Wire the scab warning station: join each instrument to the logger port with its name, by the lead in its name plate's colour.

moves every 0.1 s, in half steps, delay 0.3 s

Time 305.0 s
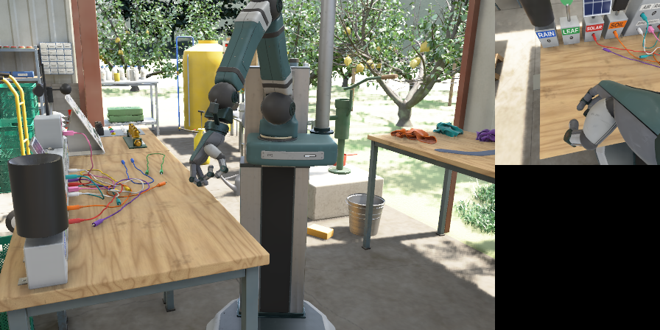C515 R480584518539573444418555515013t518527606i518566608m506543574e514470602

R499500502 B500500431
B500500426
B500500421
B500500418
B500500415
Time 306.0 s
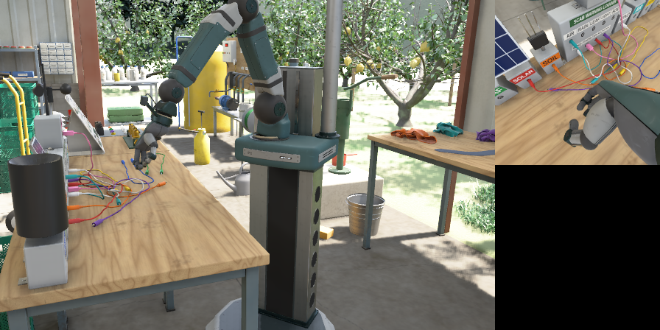C515 R426584556507573432436555553013t518527606i518566608m506543574e496470613

R500500500 B500500418
B500500423
B500500428
R500500500 B500500433
B500500440
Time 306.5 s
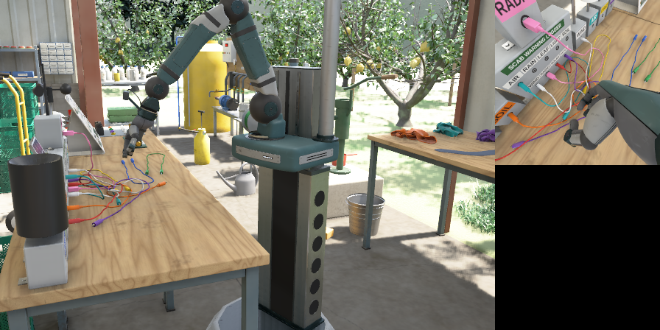C515 R404584590486573433455555570013t518527606i518566608m506543574e489470624

B500500447
R500500500 B500500455
B500500463
R501500498 B500500471
B500500480
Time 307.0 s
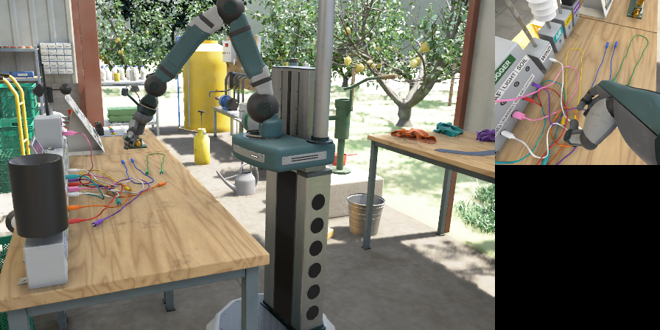C515 R396584620471573438472555578013t518527606i518566608m506543574e486470633

B500500490
B501500493
R500500500 B505500484
B509500467
B514499449
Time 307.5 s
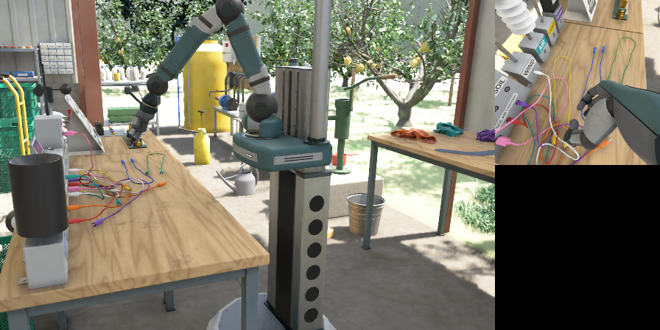C515 R394584632466573441479555581013t518527606i518566608m506543574e485470637

R497500501 B517499437
R499500502 B519499430
R499500502 B519499428
B519499428
B517499435
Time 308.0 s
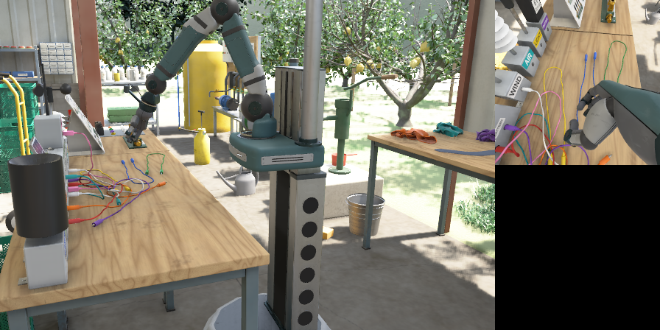C515 R389584647458573446490555583013t518527606i518566608m506543574e480470641

B514499447
B510500461
R501500498 B506500478
hold
R501500498
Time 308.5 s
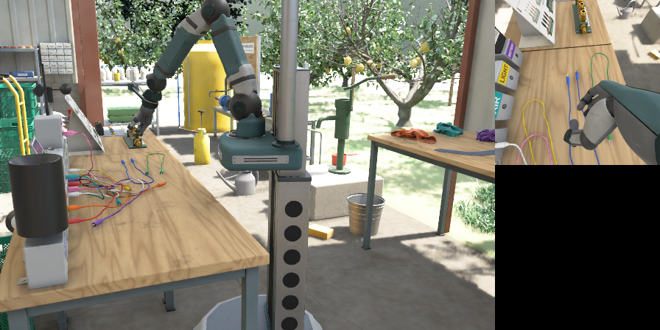C515 R386584677447573457509555583013t518527606i518566608m506543574e472470649

R501498498
R500500500500500500500
R500500500
hold
hold
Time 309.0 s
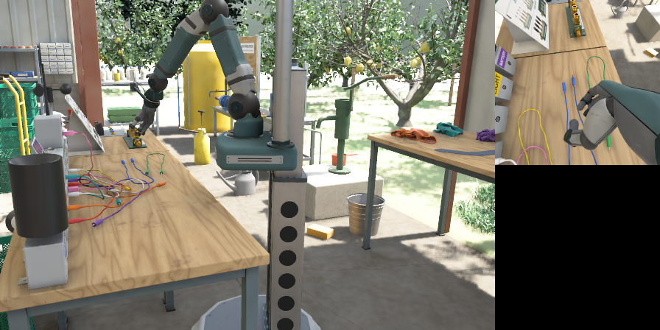C515 R386584681445573459513555582013t518527606i518566608m506543574e471470651

R519470486503496502500
R538442470506492506500
R557422453510486511500
R556426443511482512500
R534444429511476512500
R508462417513470513500
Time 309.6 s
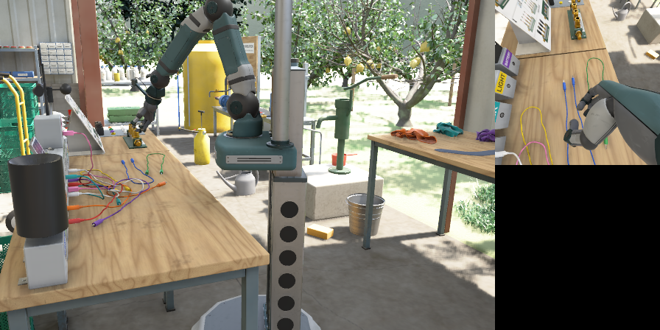C515 R389579679445573459509554584013t518527606i518566608m506543574e478467647

R487480410512466515500
R473488406511464517500
R466496402509464515500
R466500399509464515500
R466504394508464517500
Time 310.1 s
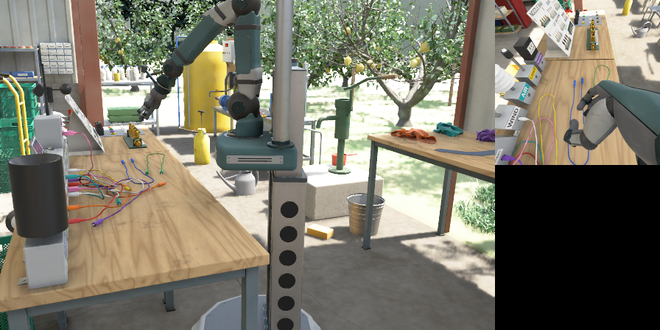C515 R396566661446571455484544588013t518527606i518566608m506543574e500465638

R468502391508464517500
R475502388506464516500
R481502385505464518500
R488502383504464519500
R495502380504464519500
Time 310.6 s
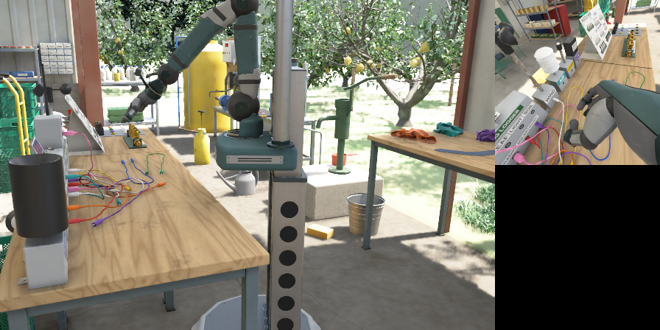C515 R389565636452568444452532581013t518527606i518566608m506543574e497465638

R502504380504464519500
R507506378504464519500
R510512378502464518500
R511522381502466516500
R511534383503468514500
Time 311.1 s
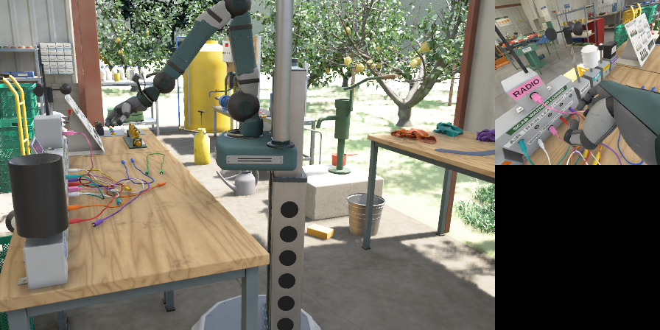C515 R386566608460564434425519563013t518527606i518566608m506543574e490465637

R512544386502470511500
R512558393503472509500
R510572404503474507500
R508586414504478505500
R507596426503482502500
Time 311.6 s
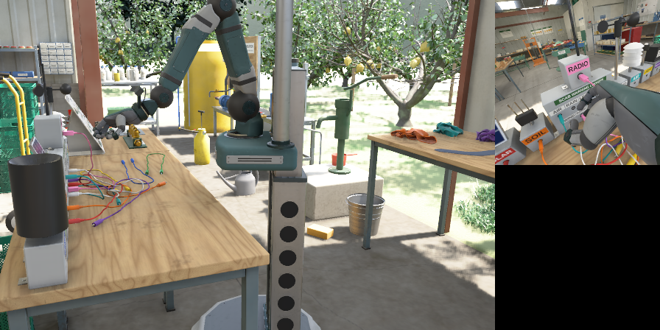C515 R389572580472562427408506540013t518527606i518566608m506543574e477468629

R510600437504484501500
R513600447504486501500
R516590458504488501500
R517580466504490501500
R516562475503492499500
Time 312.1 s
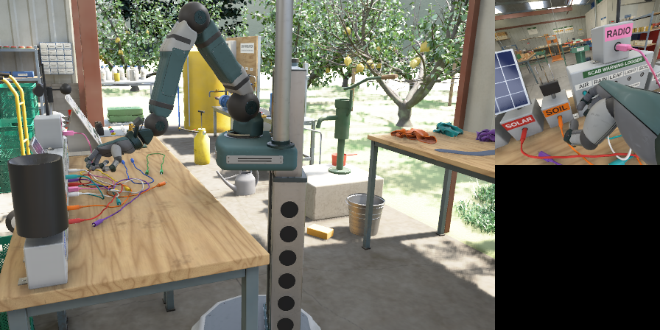C515 R392593560483564425403501522013t518527606i518566608m506543574e457480612

R512546482502494501500
R508526491
hold
hold
R500498500
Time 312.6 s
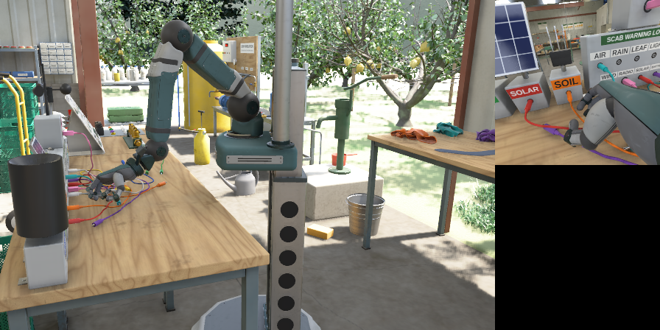C515 R396612551489567426401500514013t518527606i518566608m506543574e446493600

hold
hold
hold
R520502494500496500500
R540506490501492498500
R551514488501492498500
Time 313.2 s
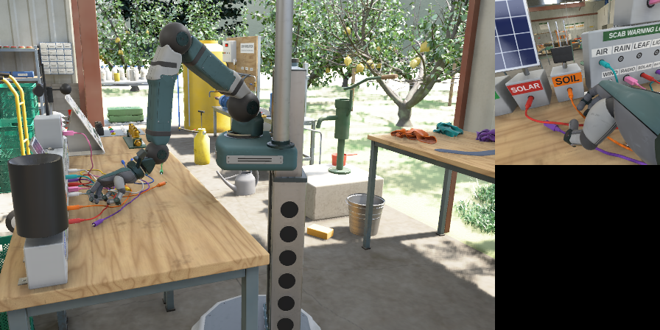C515 R396613551490567426401500514013t518527606i518566608m506543574e445495600

R546522492500492500500
R528532494
R507538497
R488530497
R477516492500502500500
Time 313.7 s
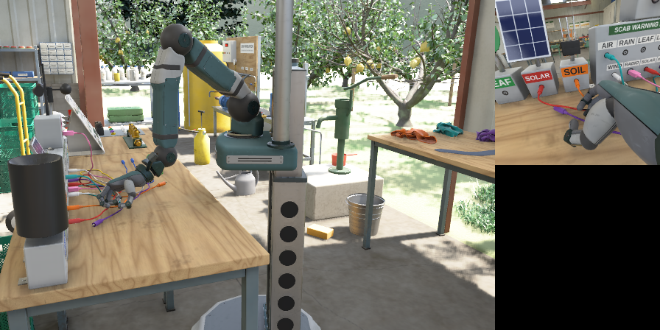C515 R405616549494567426400500508013t518527606i518566608m506543574e447496596

R475508486
R477504480
R483504475500498500500
R486504470i499500500
R487504468500496500500
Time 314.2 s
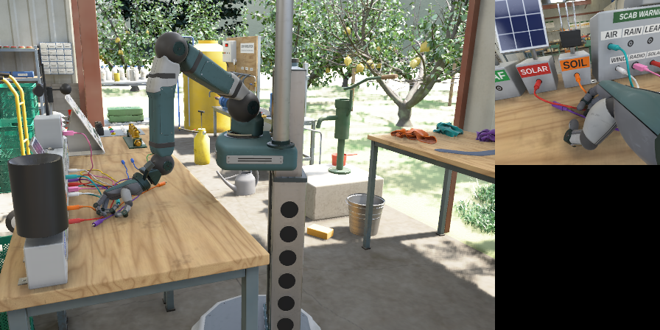C515 R402622547494567426400500508012t518527606i518566608m506543574e443502593

R489504466m500501500
R490504465500496500500i499502501
R493504467i499503501
R494504472501496498500
R496506476i499503502m500500501
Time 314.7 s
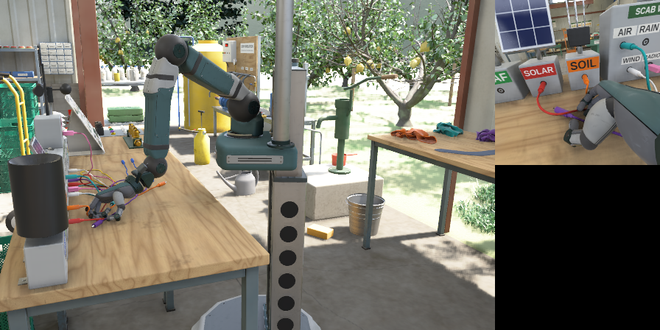C515 R398622540495567426400500507012t518527606i518564607m506543574e443503592

Rt500505500i500497502
hold
Ri500496501
R504506486t500503500i500496501
Ri500496501
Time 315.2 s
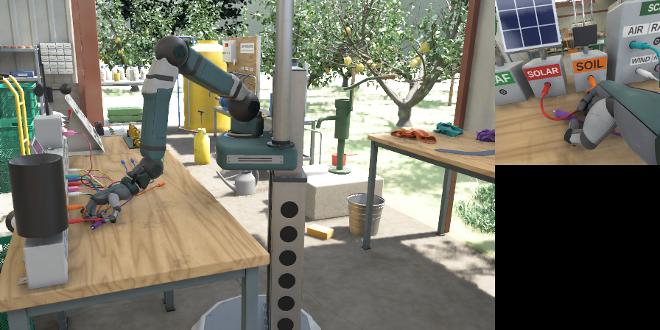C515 R397622537496567426400500506009t518529607i518563607m506543574e443504591

Rt500498500i501496501
Ri501495500
Rt500497500i501495500
Rt500501499i500499499
Rt500504499i500498499m500500498
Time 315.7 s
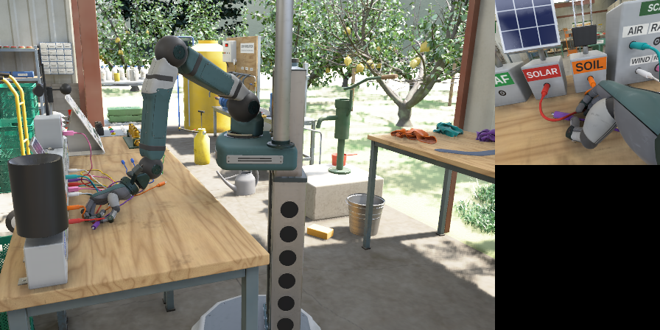C515 R396622537496566425400500506005t518532607i518560608m506543574e443504591

Rt500505500i500500501m500501500
Rt500504501i500501501m500500501
Rt501500500i500499500m500500501
Rt500501498i500497499m500500499
Rt500501498m500500497
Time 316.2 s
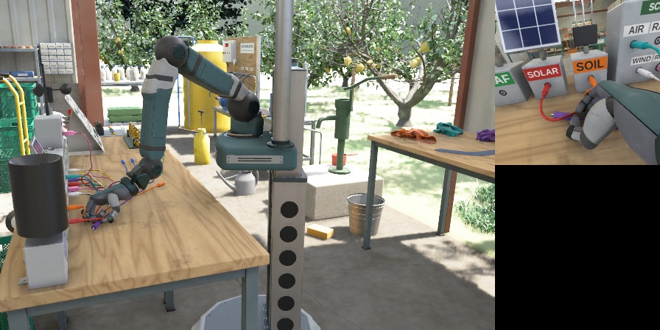C515 R396622537496566425400500506002t518534606i518559607m506544573e443504591

Rt500503499i501496499m500500497
Rt500503499i500496499m500500497
Ri501496499m500500497
Rt500503499m500500497
Ri500496499m500500497
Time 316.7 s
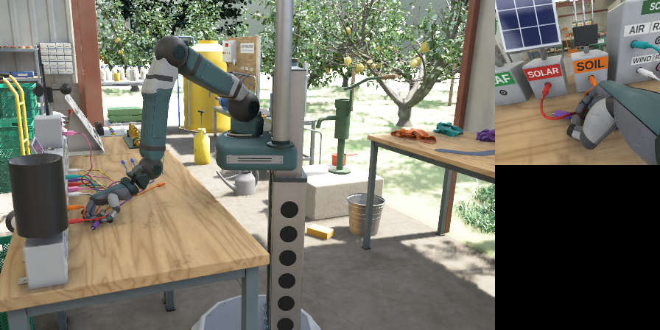C515 R396622537496566425400500506000t518536605i519558606m506544571e443504590

Ri500496499m500500497
Rt500502499m500500497
Rt500502499m500500497
Rt500503499m500500497
Ri501496499
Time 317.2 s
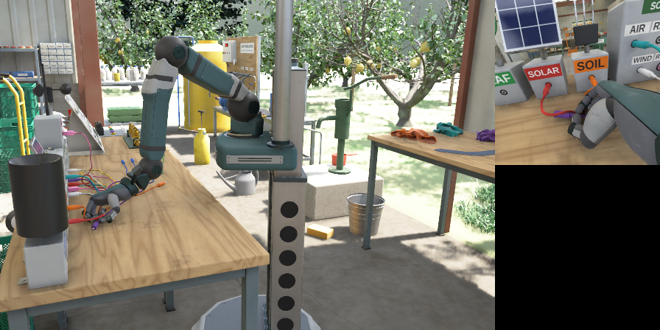C515 R397622536496566425400500505000t518538605i519555606m506544567e443504590

Rt500501500i500497500m500501498
Rm500500501
Rt500501500
Ri500497500m500500501
Rt501502499i501496499
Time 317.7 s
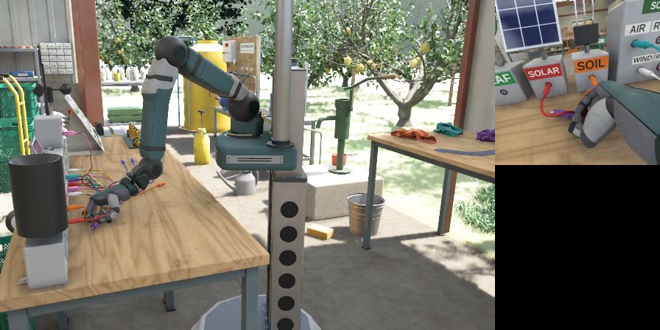C515 R397622536496566425400500505000t518540604i519554606m506545563e444504590

Rm500501499
hold
R501500498500500500500
hold
hold
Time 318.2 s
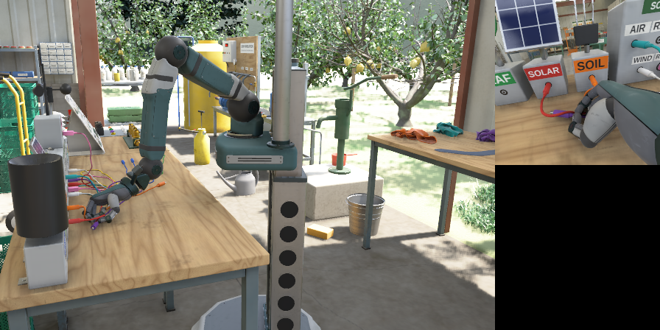C515 R397622536496566425400500505000t518540604i519554606m506545564e444504590

Rt500503499i500496499
hold
R500500500500500500500
hold
Rt501504498i501496498
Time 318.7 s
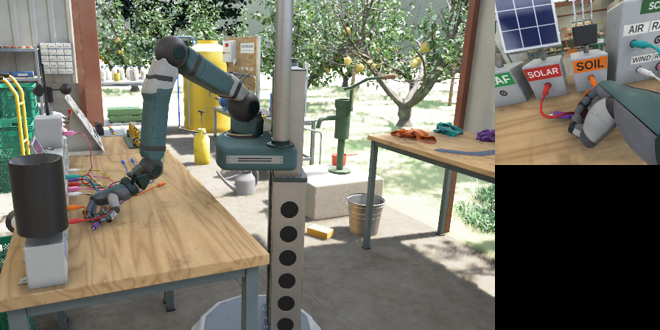C515 R397622537496566425400501506000t518539605i519553607m506545563e443504590

hold
R500500500500500500500
hold
hold
hold
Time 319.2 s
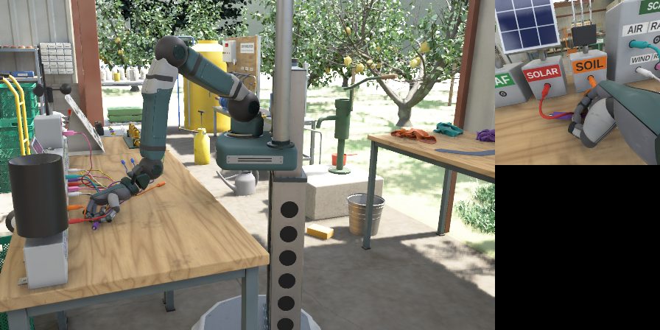C515 R396622537496566425400501506000t518539605i519553607m506545563e443504591

hold
Rt500503499i500497499
Rt500497500i499504500m500499504
Rt499491502i498511500m500499508
Rt499489502i498513501m500499509
Rt500491501i499512501m500500507
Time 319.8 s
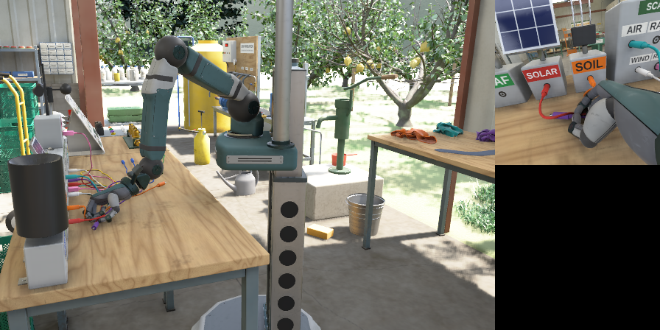C515 R396622537495566425400501507000t518539605i519553607m506545563e443504591

Ri499510501m500499506
Ri499508501m499500504
Ri499507501m499500504
hold
Ri499505501m500501501
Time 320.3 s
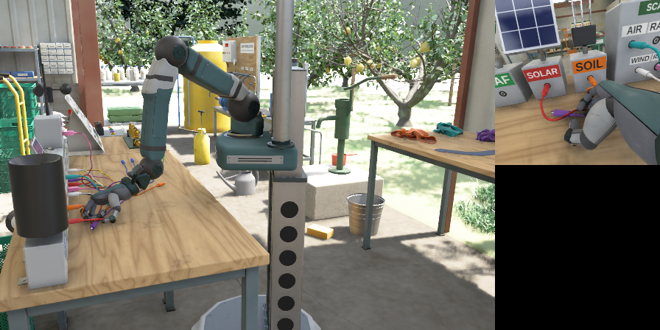C515 R397622537495566425400500506011t518528607i518565607m507543574e443504591

hold
Ri498504501
Rm500501500
Rm500500499
R503498499
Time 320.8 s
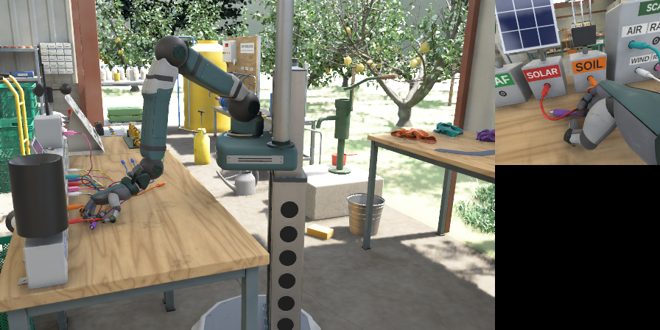C515 R396622537495566425400500506013t518528607i518567607m506544576e443504591

R508494503501498498500i499503501
R513484509
R517472518500500500500
R519464526497502501500i499501500m500500499
R521462533
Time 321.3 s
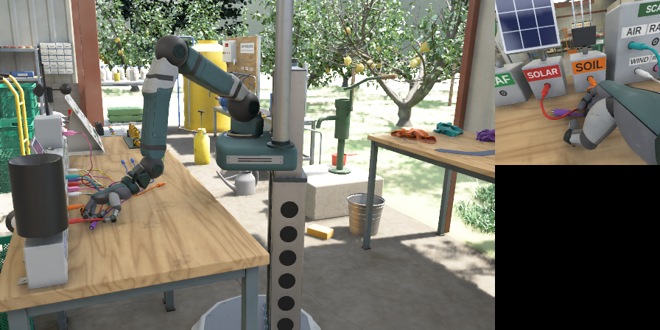C515 R397622538496567426400500506014t518527607i517568608m506544575e444504591

R523468539500502500500i499500500
R526476541500502500500i500497500
R527480539500504500500
R528480542
R528482542500504500500i500499499
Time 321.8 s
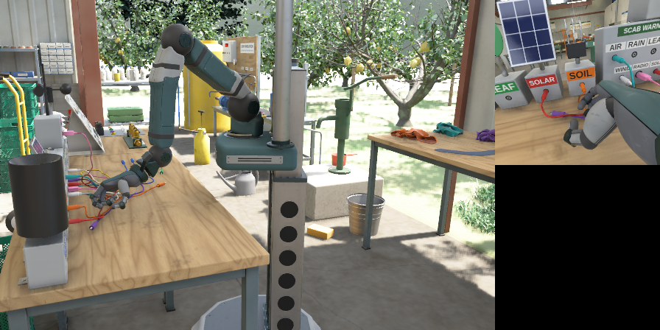C515 R402613545494566425400500508014t518527607i517569608m506544574e447496596

R526484541
R524484537500504500500
R521484533
R515490521
R508496510
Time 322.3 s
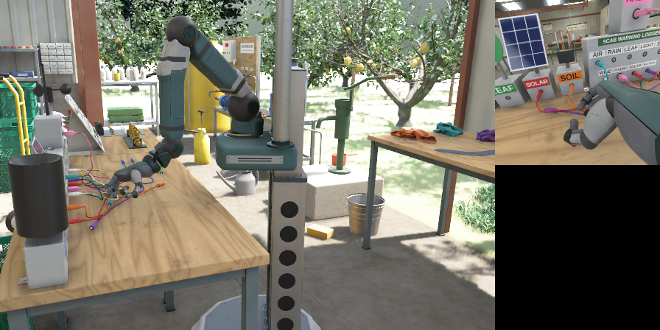C515 R409609556492566425401500511013t518528607i517567608m506544574e450490600

hold
hold
hold
R484496480509496497500
R470490462519490493500
R464480448527484491500
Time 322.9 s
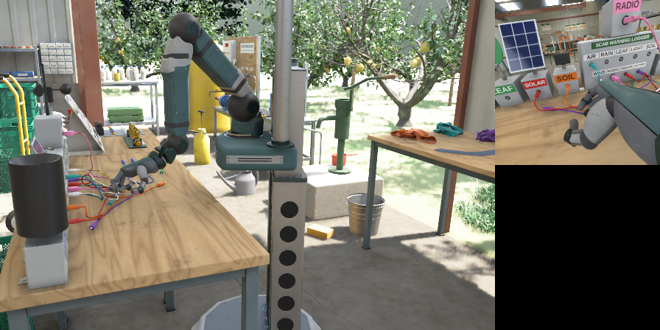C515 R412607559491566425401500512013t518528607i517567608m506544574e452487603

R467476448530482491500
R471482450530482491500
R474494452528480490500
R476512456528480490500
R481526459525480490500
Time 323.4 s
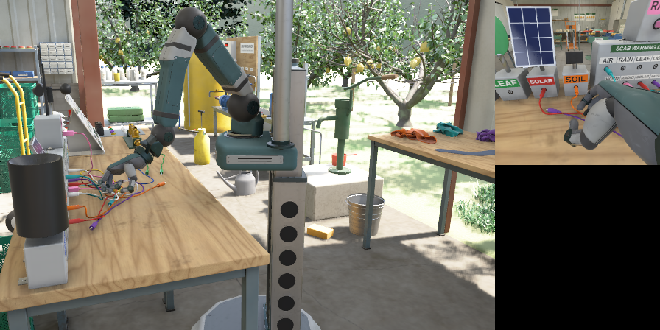C515 R406604551501577437400504503013t518528607i517567608m506544574e458482605

R485536464522482493500
R488536471519486493500
R493530478516488494500
R495522485510490495500
R498512492
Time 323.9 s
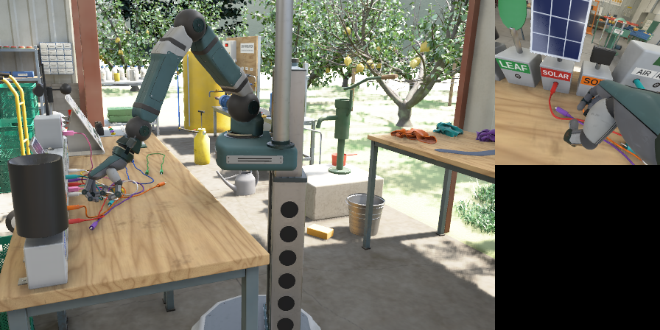C515 R401608540517589458402513488013t518528607i517567608m506544574e456485601

hold
R500500500500500500500
hold
hold
hold
hold
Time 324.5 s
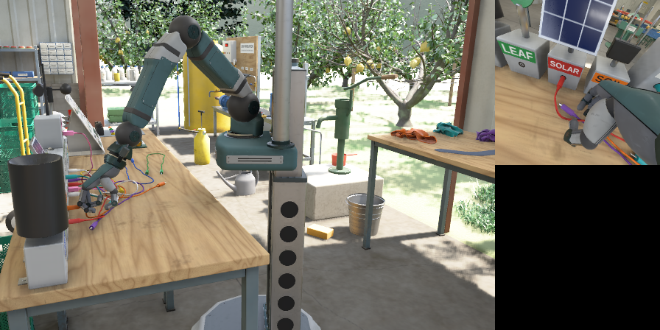C515 R400613537523592467403518483013t518528607i517567608m506544574e453490598

R492494495493500507500i500499500
R484488487487500513500
R479486481482500520500
R477492480481500521500
R484512485486500515500
R492532487493500507500
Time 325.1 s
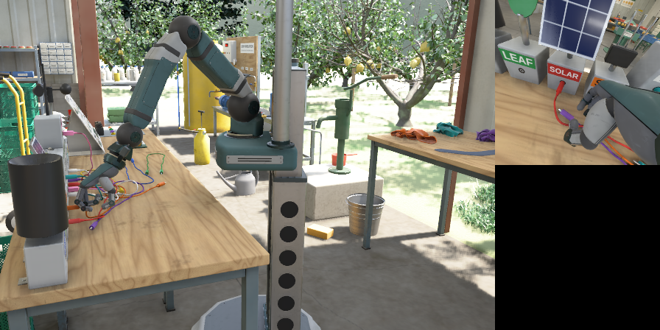C515 R398612535517591462402511482012t518528607i517566608m506544574e453490598

R497538491
R499534494
R501528498499500502500
R504524501
R506520502
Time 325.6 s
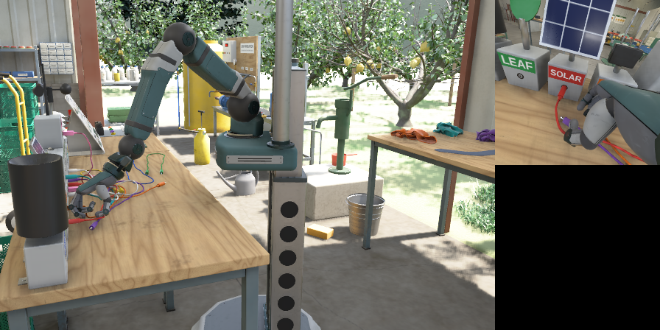C515 R394617531509588454402501481012t518528607i517566608m506544574e450495594

R506518502500500500500t499500500
R506516502
R503512502t499500500
R503506502
hold
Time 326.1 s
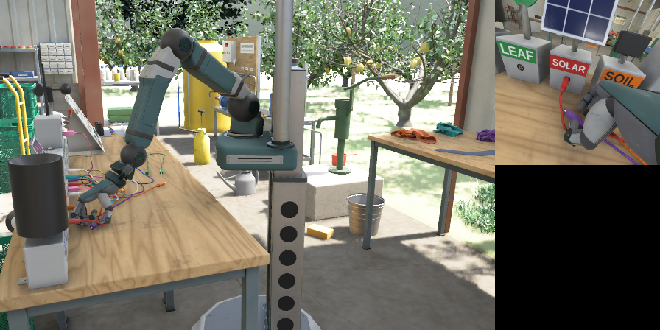C515 R395622531509588454402500481012t518528606i517566608m506544574e447499592

Rt499504500i500495500
hold
Rt500504500
Ri501495500
hold
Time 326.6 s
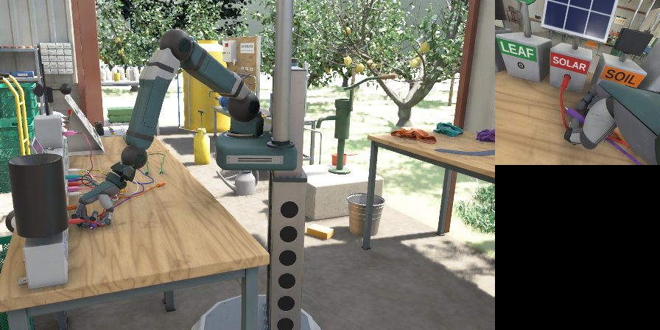C515 R396623531509588454402500481009t518530606i518564608m506544574e447500591

Rt499502500i500495500
Rt499499500i499500500
Rt499501499i500498499m500500499
Rt500504498i501495498m500500497
Rt500505498
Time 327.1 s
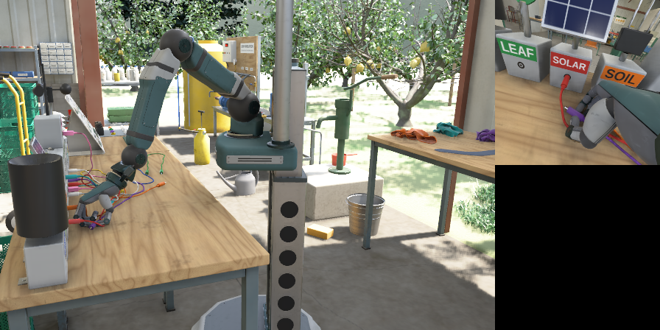C515 R396623531509588454402500481003t518533606i518559608m506544574e447500591

Ri501495498m500500497
R502500501491506499500i501495498m500500497
R502500501482514498500m500500497
R502500501476518496500t500504499m500500497
R500500500473520497500m500500497
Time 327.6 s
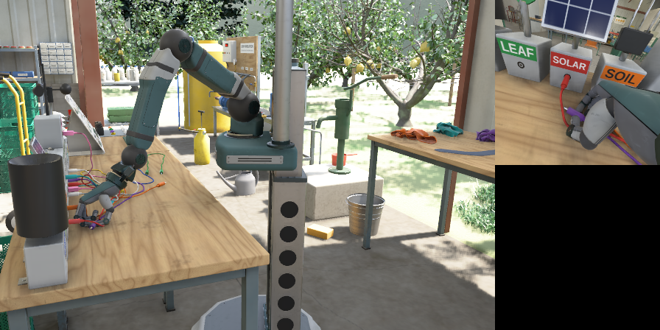C515 R396623531509588453402500481001t518534605i519558607m506544570e447500591

R500502500471518498500t500503499i500496498m500500497
R500502500472516499500t500504498i500495498m500500497
R502502501484510499500t501505498m500500497
Rm500501498
Ri501494497
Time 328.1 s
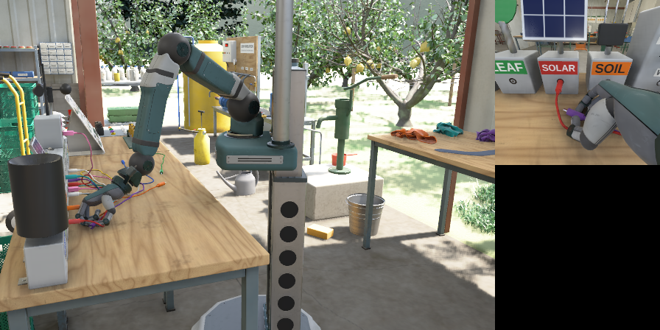C515 R396623531502575434400500496001t517534606i518557607m506544566e446502590

Rm500501499
hold
hold
R499502502t501504499i501495498m500500501
Rt500499500i500501499m500499505
Rt500495501i499506500m500501507
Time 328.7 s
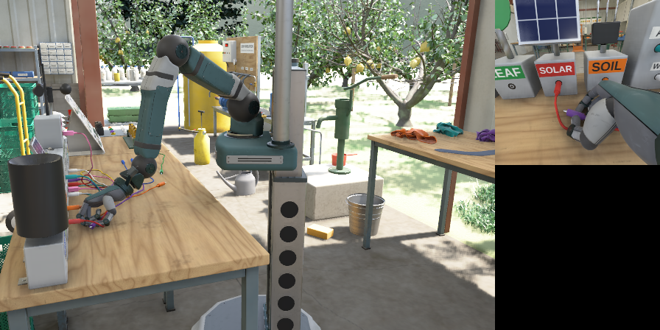C515 R396623531501572431400500499002t518535605i518557608m506545563e445504589

R500498500t500494501i499508500m500499509
R503480502500500500500t500494501i499507500m500499508
R508454503t499495501
R510424507500498500500t500498500i500501500m500500504
R513408513504498501500m500500501
